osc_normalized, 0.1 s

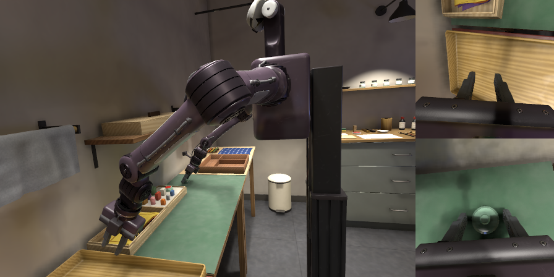R 623 -424 22, 56 0 -83, 0 -100 0, 66. L 518 414 126, 49 0 -87, -87 0 -49, 34. Base. Camera 64 925 519, 27 -95 -17, -96 -26 -7

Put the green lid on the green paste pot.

[-0.001, -0.002, -0.017, 0.000, 0.000, 0.000, -0.19, 0.000, 0.000, 0.000, 0.000, 0.000, 0.000, 0.37, 0.000, 0.000, 0.000]
